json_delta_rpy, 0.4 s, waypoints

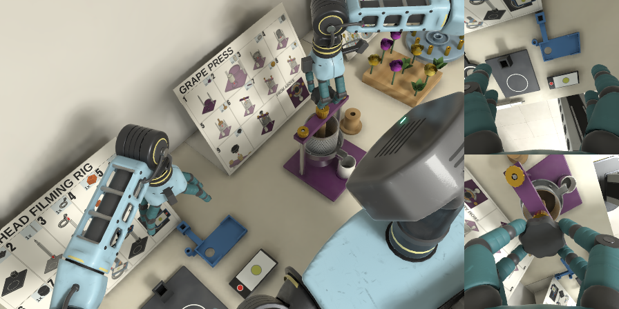R 452 -168 274, 0 0 -100, -97 26 0, 35, tips 19 -25 130, 19 27 131, -19 28 131, -19 -26 130. L 401 255 253, 0 0 -100, 0 -100 0, 112, tips 19 66 131, 19 -66 131, -19 -66 131, -19 66 131. Base. Camera -52 271 1014, 53 -20 -82, -51 -85 -13

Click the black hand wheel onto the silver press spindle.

{"right": {"position": {"x": 1.6, "y": -1.0, "z": -3.8}, "rotation": {"roll": 0.5, "pitch": 0.1, "yaw": 0.0}, "grip": 0.18, "thumb": {"thumb_x": -0.5, "thumb_y": 28.4, "thumb_z": -12.4}, "index": {"index_x": 1.0, "index_y": -44.0, "index_z": -25.0}, "middle": {"middle_x": 1.0, "middle_y": -45.2, "middle_z": -25.0}, "ring": {"ring_x": 1.0, "ring_y": 41.9, "ring_z": -23.9}}, "left": {"position": {"x": 0.1, "y": 0.5, "z": -0.1}}, "base": {"forward": 0.1, "left": 0.0, "turn_left": 0.0}}
